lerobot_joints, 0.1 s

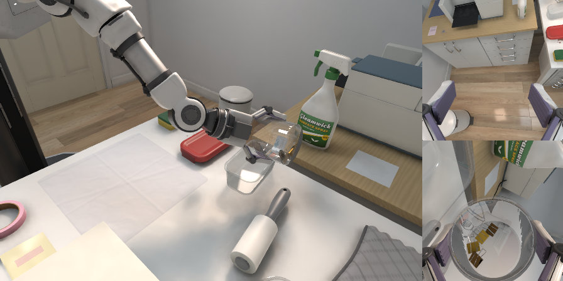R joints 95 24 54 132 -35 -85, 836 -466 129, 94 8 -34, 27 45 85, 93. L joints 169 13 111 45 -22 85, 599 227 488, 65 -39 -65, -68 -69 -25, 96. Torso joints 657. Camera 641 -957 483, 7 81 -59, 100 -6 5
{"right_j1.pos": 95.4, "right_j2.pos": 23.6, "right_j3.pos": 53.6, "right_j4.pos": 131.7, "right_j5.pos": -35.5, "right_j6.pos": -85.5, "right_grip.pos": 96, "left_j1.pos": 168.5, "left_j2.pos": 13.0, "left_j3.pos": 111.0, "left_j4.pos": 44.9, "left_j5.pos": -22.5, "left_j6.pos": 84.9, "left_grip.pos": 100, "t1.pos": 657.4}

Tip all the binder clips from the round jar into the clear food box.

{"right_j1.pos": 95.0, "right_j2.pos": 23.4, "right_j3.pos": 55.8, "right_j4.pos": 136.0, "right_j5.pos": -39.4, "right_j6.pos": -102.6, "right_grip.pos": 91, "left_j1.pos": 168.5, "left_j2.pos": 13.0, "left_j3.pos": 111.0, "left_j4.pos": 44.9, "left_j5.pos": -22.5, "left_j6.pos": 84.9, "left_grip.pos": 100, "t1.pos": 657.4}
